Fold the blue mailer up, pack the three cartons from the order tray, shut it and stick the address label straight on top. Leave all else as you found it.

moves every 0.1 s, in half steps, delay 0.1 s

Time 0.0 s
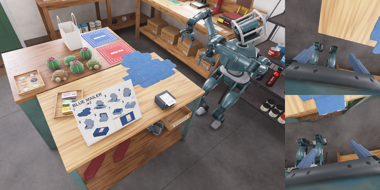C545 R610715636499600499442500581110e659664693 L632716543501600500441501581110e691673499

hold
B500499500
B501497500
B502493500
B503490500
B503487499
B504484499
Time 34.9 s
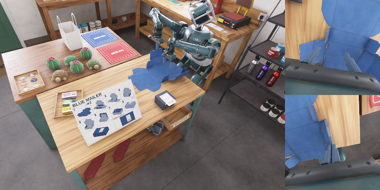C545 R543726629502600496445504584002e534671706 L557724561500600500445500584081e632677545

R594562508498500498500 L463580555e457528515
R579576491499500496500 L481598527e476538500
R551586486 L492610511e485548491
R522582491500498498500e489520466 L497606504e490548488
R505558497 L500570500e497530491
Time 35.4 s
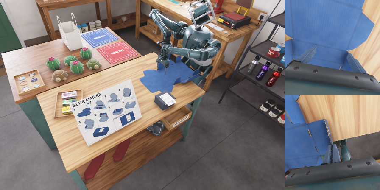C545 R563742629503600493446507584003e533672701 L550748572500600500445500583100e621686548

R502552502 L498528498
R501550504 L496506497
R496502497500500500500
hold
hold
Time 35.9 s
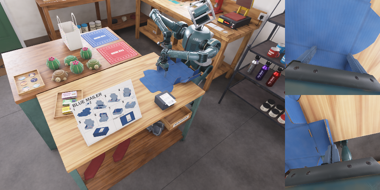C545 R563743628503600492445508583002e533672701 L550755572500600500445500583100e620690547

hold
hold
R500502500 L500500500
R498500502
R496500501
R482496499 L502500502
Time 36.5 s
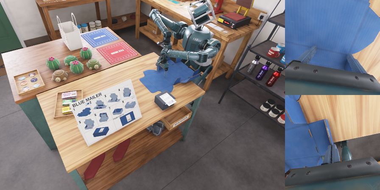C545 R563743628503600492445508583002e533672701 L550754572500600500445500583100e621690547

R462494498 L501502504
R440496496 L501502504
R426500494e493510515 L501502504
R420500493 L501502504
R420500495500500500500 L501502504
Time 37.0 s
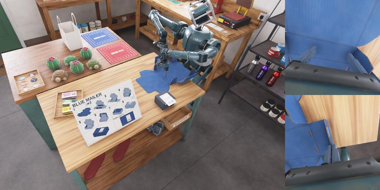C545 R551742627503600492445509583002e532675704 L551754573500600500445500583100e621689547

R418502494 L503502505
R418502494 L503500507
R420502493 L501500504
R424502493e495510491 L501504504
R436502495e498504489 L502516502500498498500
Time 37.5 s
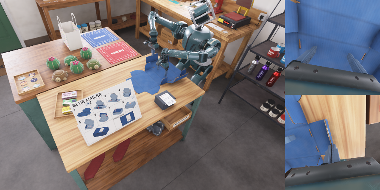C545 R529742626504600492445509583002e529680706 L551754574500600500445500583100e621689547

R452496496502500502500 L500526500
R477476490508500503500 L500532500500500500500
R501456482512500504500 L500530500
R517444472512502504500 L500522500
R522446465510502504500
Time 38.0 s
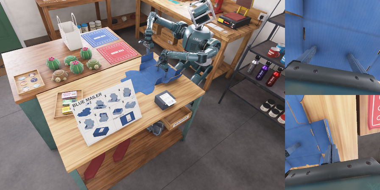C545 R519737624502600496444504582002e530678700 L551759574500600499444500583100e620691547

R528456456508502503500e521468445
R533462449508502503500
R536474443509502506500
R531486448509502506500
R504502487498500498500
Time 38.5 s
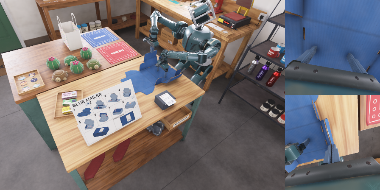C545 R527725613496600507444492583002e536671684 L551759574500600499444501583100e620691547

R475516530484502489500
R459530554476502484500e466526596
R461538552476502484540
R475528530486502489500
R488512510
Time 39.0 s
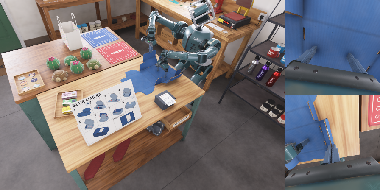C545 R523728619503600495444506582005e532675696 L551759574500600499444500583100e620692547

R498502500
hold
hold
hold
hold
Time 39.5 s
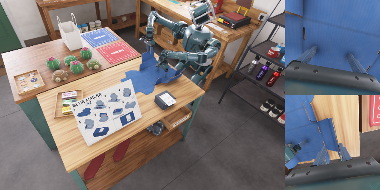C545 R522730621505600493445508583042e531676699 L551759574500600499444501583100e620692547

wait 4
R496504497
hold
hold
hold
R530478517500500500460
R565458537502498500460
R591468550502498500464e516472551
